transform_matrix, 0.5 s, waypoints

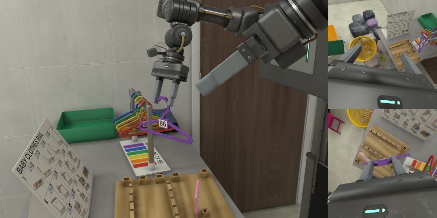R 550 -48 1202, 33 22 -92, 57 -82 1, 49. L 592 451 1379, 58 -50 -64, -64 -77 0, 110. Base. Camera 784 865 1472, -24 -92 -30, -97 26 -3
right matrix: 0.750 0.574 0.329 0.550 0.528 -0.819 0.224 -0.048 0.398 0.006 -0.917 1.202; gripper: 0.049
left matrix: 0.493 -0.644 0.585 0.592 -0.410 -0.765 -0.496 0.451 0.767 0.005 -0.642 1.379; gripper: 0.110
base: 0.000 0.000 0.000

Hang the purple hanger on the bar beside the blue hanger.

right matrix: 0.520 0.819 0.244 0.478 0.745 -0.574 0.338 -0.217 0.417 0.006 -0.909 1.281; gripper: 0.047
left matrix: 0.494 -0.643 0.585 0.592 -0.411 -0.766 -0.495 0.451 0.767 0.004 -0.642 1.379
